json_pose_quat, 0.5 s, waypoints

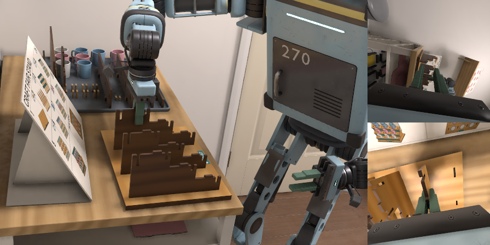R 508 -250 121, 0 0 -100, -47 -88 0, 6. L 308 139 51, 90 -43 1, -1 1 100, 24. Base. Camera 1312 583 724, -68 -57 -46, -68 72 12
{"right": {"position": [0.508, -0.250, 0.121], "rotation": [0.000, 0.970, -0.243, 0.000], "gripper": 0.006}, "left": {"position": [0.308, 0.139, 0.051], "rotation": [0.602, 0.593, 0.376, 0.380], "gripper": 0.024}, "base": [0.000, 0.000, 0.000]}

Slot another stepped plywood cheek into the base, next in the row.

{"right": {"position": [0.509, -0.250, 0.108], "rotation": [0.001, 0.970, -0.244, 0.000], "gripper": 0.000}}
